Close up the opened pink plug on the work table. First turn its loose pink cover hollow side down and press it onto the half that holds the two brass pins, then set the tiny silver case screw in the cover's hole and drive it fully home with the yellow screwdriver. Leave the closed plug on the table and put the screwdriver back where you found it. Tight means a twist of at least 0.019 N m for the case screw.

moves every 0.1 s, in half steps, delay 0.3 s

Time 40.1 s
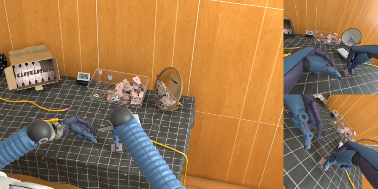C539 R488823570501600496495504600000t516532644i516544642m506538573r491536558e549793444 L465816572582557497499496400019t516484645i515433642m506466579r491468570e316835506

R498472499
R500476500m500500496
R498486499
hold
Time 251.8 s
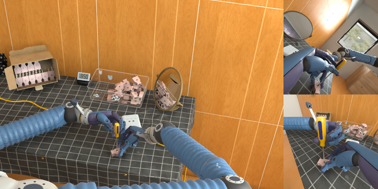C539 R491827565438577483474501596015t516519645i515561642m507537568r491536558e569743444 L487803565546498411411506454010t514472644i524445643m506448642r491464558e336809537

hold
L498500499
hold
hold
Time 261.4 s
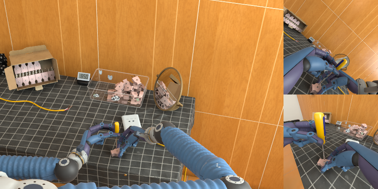C539 R491827565438577483474500596015t516519645i515561642m507537568r491536558e569743444 L486802563591499541541507409010t515472644i525446643m507448642r491464558e328818529

R496498498
L499496497501500498500
hold
hold
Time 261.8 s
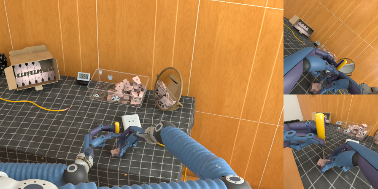C539 R491827565438577483474501596015t516519645i515561642m507537568r491536558e569743444 L486802563586499551551507414010t515472644i525446643m507448642r491464558e334821525

R498496499
hold
L499498497498500499500
L500500496
L500502496
L498502499
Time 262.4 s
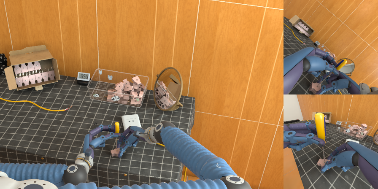C539 R491827565438577483474501596015t516519645i515561642m507537568r491536558e569743444 L486802562586499551551507414010t515472644i525446643m507448642r491464558e334821525

L498502499
L496502500500504500500
L495500502500518500500
L494498508500532500500
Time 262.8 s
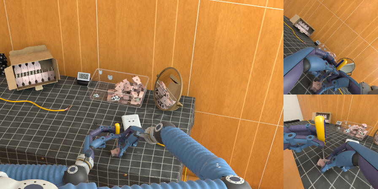C539 R491827565438577483474501596015t516519645i515561642m507537568r491536558e569743444 L486803562586499551551506414010t515472644i525446643m507448642r491464558e334822524

L493498510500540500500e439460546
L493498510500540500500e439454549
L494498508500540500500
L494498508500540500500
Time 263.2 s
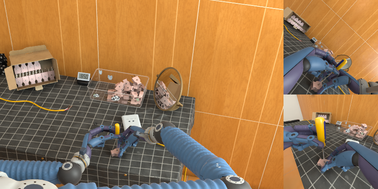C539 R491827565438577483474501596015t516519645i515561642m507537568r491536558e569743444 L486804562593499538538506408010t515472644i525446643m507448642r491464558e328819527

L496498509500542500500
L496498509500542500500
L497498512499540502500
L498498510499540502500
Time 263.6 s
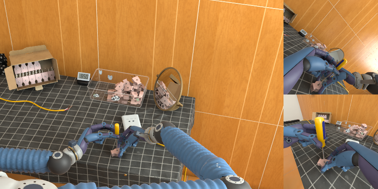C539 R491827565438577483474501596015t516519645i515561642m507537568r491536558e569743444 L486804563599498511511506401010t515472644i525446643m507448642r491464558e316810536

L499498511500540500500
L500496509500542500500
L500496509502542501500
L500496509502540501500
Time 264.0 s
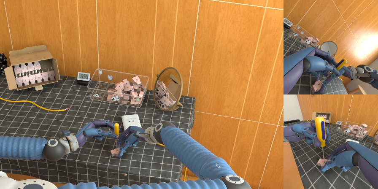C539 R491827565438577483474501596015t516519645i515561642m507537568r491536558e569743444 L486804564598499482482506402010t515472644i525446643m507448642r491464558e310803542

L500498509500538500500
L500498509500538500500t505473498m499510495
L503500508500540500500
L503498508500540500500
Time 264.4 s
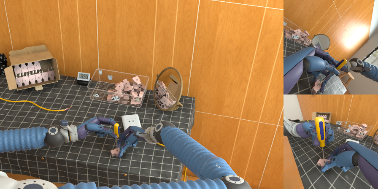C539 R491827565438577483474501596015t516519645i515561642m507537568r491536558e569743444 L486804564589499454454506411010t515472644i525446643m507448642r491464558e310806539

L504498506500538500500
L504496506500538500500e562482518
L506496505500540500500
L506496505500540500500
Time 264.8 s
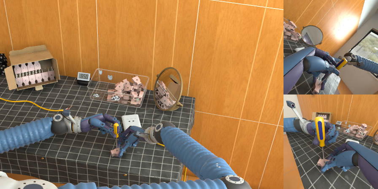C539 R491827565438577483474501596015t516519645i515561642m507537568r491536558e569743444 L486804565572499431431506428010t516472645i525446643m507448642r491464558e320815532

L506496505500540500500
L506496505500534500500e570460526
L504496502500520500500
hold
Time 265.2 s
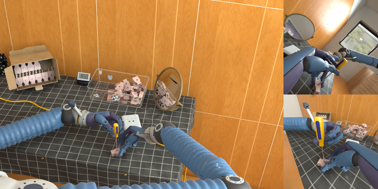C539 R491827565438577483474501596015t516519645i515561642m507537568r491536558e569743444 L486804565550498413414506450009t516472645i525446643m507448642r491464558e333810536

hold
L498496499
hold
hold
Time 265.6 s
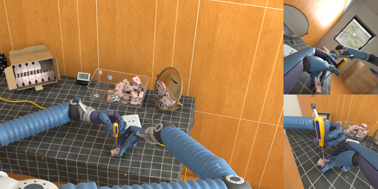C539 R491827565438577483474501596015t516519645i515561642m507537568r491536558e569743444 L487804565539498408408506461009t516472645i525446643m507448642r491464558e341805540

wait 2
L498492499
L498488499
L498484499
L497484496500496500500
L492490494502472501500
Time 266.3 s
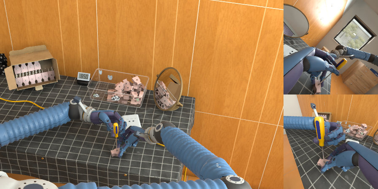C539 R491827565438577483474501596015t516519645i515561642m507537568r491536558e569743444 L487803565539498408408506461009t515472645i525446643m507448642r491464558e341805540

L486496491502446501500
L483498490500438500500
L488494488499442497500
R498498499 L490496489499444497500
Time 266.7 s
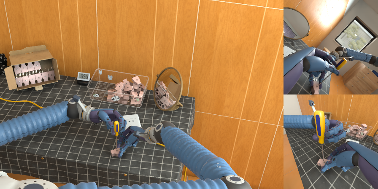C539 R491827565438577483474500596015t516519645i515561642m507537568r491536558e569743444 L487801565546499411411506454010t516472645i525446643m507448642r491464558e336807539

L493496486500446500500
L493492486501450498500e439418569
L493490488501452498500e462398581
L491498487499454497500e487432551
